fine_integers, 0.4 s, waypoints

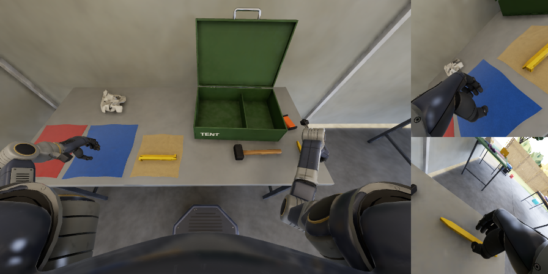R 420 -546 40, 0 -1 -100, 1 -100 1, 30, tips 15 25 124, 21 69 125, 4 70 125, -13 69 122, -28 72 109. L 389 529 122, 0 0 -100, -98 17 0, 33, tips 15 -23 124, 21 -71 125, 4 -71 125, -13 -72 122, -28 -73 109. Base. Head 0 57. Camera 102 1 705, 54 0 -84, 0 -100 0
41980,-54583,3976,31357,201,70,2969,1486,2481,12409,2110,6944,12539,372,6957,12542,-1275,6937,12172,-2787,7171,10926,38915,52888,12192,-20197,24049,-43,3344,1463,-2263,12432,2083,-7089,12518,411,-7123,12535,-1278,-7173,12187,-2770,-7342,10932,0,0,0,0,9959

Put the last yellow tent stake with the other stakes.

41895,-54207,1786,31361,80,39,2852,1508,2543,12415,2107,6950,12537,352,6860,12536,-1273,6942,12169,-2783,7188,10926,38880,52880,12126,-20198,24052,-50,3335,1477,-2237,12434,2081,-7097,12516,415,-7063,12544,-1274,-7134,12183,-2762,-7278,10932,48,27,4,30,9943
